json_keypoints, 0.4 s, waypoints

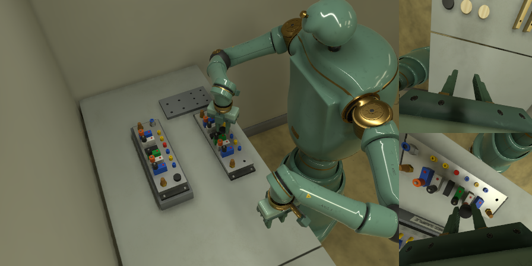R 437 -69 934, 0 -1 -100, -76 65 -1, 27. L 424 367 982, 0 0 -100, 99 11 0, 36. Camera 722 759 1920, -15 -64 -75, -96 28 -5
{"right": {"points": [436.4, -68.6, 1054.3, 454.4, -84.3, 934.4, 419.0, -54.2, 934.2]}, "left": {"points": [424.3, 366.7, 1101.9, 452.0, 370.0, 981.9, 396.5, 363.7, 981.9]}}

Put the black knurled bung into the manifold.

{"right": {"points": [398.4, 15.1, 1044.3, 407.8, 10.2, 924.4, 390.2, 19.7, 924.3]}, "left": {"points": [424.2, 367.2, 1102.8, 451.8, 370.4, 982.8, 396.3, 363.7, 982.8]}}
